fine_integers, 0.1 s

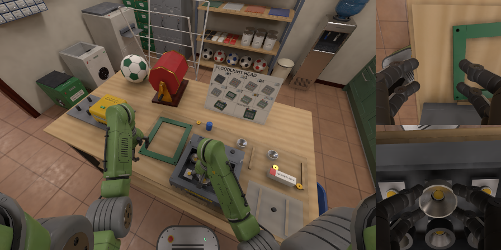R 351 -76 95, 0 0 -100, 41 91 0, 37, tips 18 -26 146, 18 26 146, -18 26 146, -18 -27 146. L 461 235 147, 0 0 -100, 91 -42 0, 54, tips 19 35 146, 18 -35 147, -18 -35 146, -18 36 146. Base. Head 0 52. Camera 108 0 795, 62 0 -78, 0 -100 0
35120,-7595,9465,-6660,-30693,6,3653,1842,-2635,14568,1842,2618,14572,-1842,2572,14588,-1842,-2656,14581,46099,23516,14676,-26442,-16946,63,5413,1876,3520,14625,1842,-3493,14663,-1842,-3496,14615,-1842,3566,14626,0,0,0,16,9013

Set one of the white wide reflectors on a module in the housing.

35094,-7569,8961,-6658,-30701,-9,2157,1753,-2106,14454,2042,1478,14272,-1642,1727,14387,-1642,-1555,14281,46099,23528,14635,-26457,-16951,37,5407,1875,3541,14628,1842,-3525,14667,-1842,-3527,14620,-1842,3596,14629,2,1,-1,17,9011
